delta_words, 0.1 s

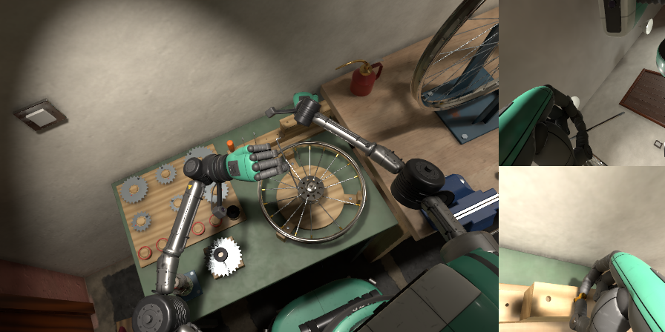R 44 1071 634, -1 100 0, 2 0 100, 0, tips 18 35 106, 19 55 107, 7 44 66, -10 41 59, -21 40 53. L 5 729 316, 97 12 22, -21 87 44, 0, tips 18 -39 106, 20 -52 108, 6 -44 64, -10 -42 58, -22 -41 52. Base. Camera 1181, -10 91 39, 99 11 0

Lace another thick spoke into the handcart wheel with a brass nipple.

R up 10 near 1 tipaway 0 open 1t501503498i501496498m500501498r500500500l500500499 L left 18 down 29 away 8 ccw 2 tipleft 14t501497499i500503498m500500500r500500500l500500500 B500500500
